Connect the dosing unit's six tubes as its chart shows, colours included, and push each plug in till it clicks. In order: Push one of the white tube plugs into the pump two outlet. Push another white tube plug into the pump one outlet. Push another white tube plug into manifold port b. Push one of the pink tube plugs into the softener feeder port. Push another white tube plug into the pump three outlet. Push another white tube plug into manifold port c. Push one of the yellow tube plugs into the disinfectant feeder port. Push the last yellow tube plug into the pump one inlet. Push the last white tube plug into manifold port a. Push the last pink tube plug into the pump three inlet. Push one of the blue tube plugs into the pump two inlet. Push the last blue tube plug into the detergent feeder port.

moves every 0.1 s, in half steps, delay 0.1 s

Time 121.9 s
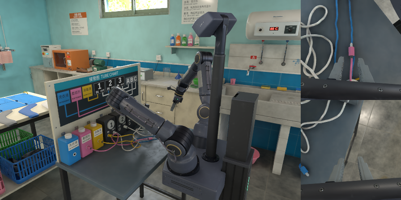C518 R538645642465593506517500598030e581539583 L489654564541590512529500404031e460572484

L501500496
L505504498502496501500
L510512497502492501500
L516530498501486498500
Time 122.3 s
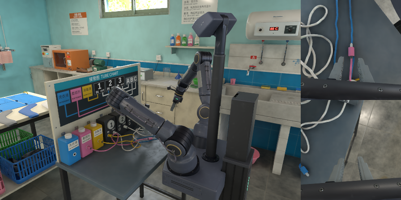C518 R538645642465593506517500599030e580539583 L490655564541590514531501405031e460571484

L522546500501486498500
L523554502500490500500
L521552506
L516540504
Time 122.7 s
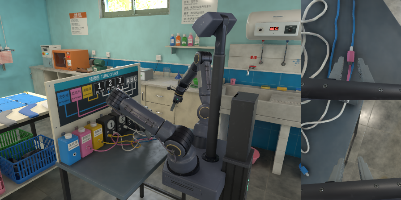C518 R538645642465593506517500598030e580539583 L494664565540590517538500408031e459573486

L510522502500500500470
hold
L501500498
hold
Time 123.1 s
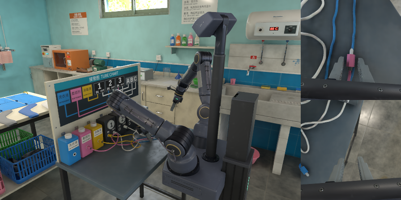C518 R538645642465593506517500598030e580539583 L496669566540590517538500408031e459576489

hold
hold
hold
L501490498e496502494
L501476498
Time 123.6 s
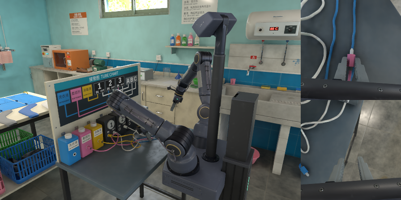C518 R538645642465593506517500598030e580539583 L496669566540590517538500408017e459576489

L499446497
L500422500500498500500
L496414505500488500500
L493428512501476498500
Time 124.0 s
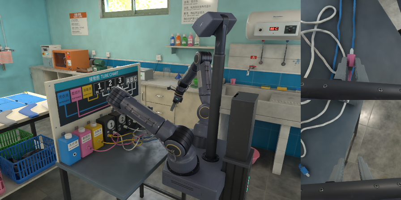C518 R538645642465593506517500598030e580539583 L495657566540590517540500408016e460572486

L486452525503458497500
L479480533503444497500
L474494539501434498500
L473496541503432499500
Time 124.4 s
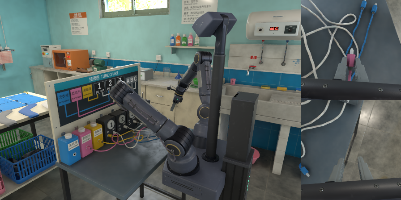C518 R538645642465593506517500598030e580539583 L492649571534589530567500425016e465564483

L471496540503430499500
L471498536503432499500
L470498538504430500500
L471498536504430500500
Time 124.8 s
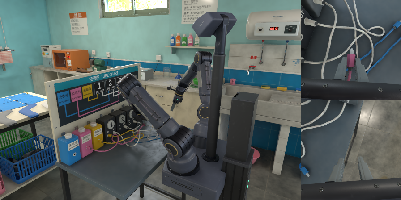C518 R538645642465593506517500598030e580539583 L486649580516588544594500466017e473557487

L468496537504428500500
L469498535502430501500
L470498533502432501500
L468498533502430501500
